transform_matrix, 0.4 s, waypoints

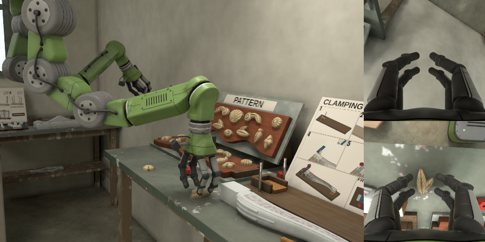R 397 -495 31, 0 0 -100, -7 100 0, 44, tips 18 -30 147, 18 30 146, -18 30 147, -18 -30 147. L 586 299 205, 59 12 -80, -37 92 -13, 19, tips 19 17 147, 18 -18 147, -18 -18 147, -18 17 147. Base. Camera -111 -1268 371, 50 85 -17, 87 -50 2
right matrix: -0.997 -0.075 -0.002 0.397 -0.075 0.997 0.001 -0.495 0.002 0.001 -1.000 0.031; gripper: 0.044; thumb: 0.018 -0.030 0.147; index: 0.018 0.030 0.146; middle: -0.018 0.030 0.147; ring: -0.018 -0.030 0.147
left matrix: -0.717 -0.367 0.593 0.586 -0.370 0.921 0.122 0.299 -0.591 -0.133 -0.796 0.205; gripper: 0.019; thumb: 0.019 0.017 0.147; index: 0.018 -0.018 0.147; middle: -0.018 -0.018 0.147; ring: -0.018 0.017 0.147
base: 0.000 0.000 0.000

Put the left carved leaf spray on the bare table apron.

right matrix: -0.997 -0.075 -0.002 0.396 -0.075 0.997 0.000 -0.495 0.002 0.000 -1.000 0.020; thumb: 0.019 -0.030 0.147; ring: -0.018 -0.030 0.146
left gripper: 0.020; thumb: 0.019 0.018 0.148; middle: -0.018 -0.017 0.147
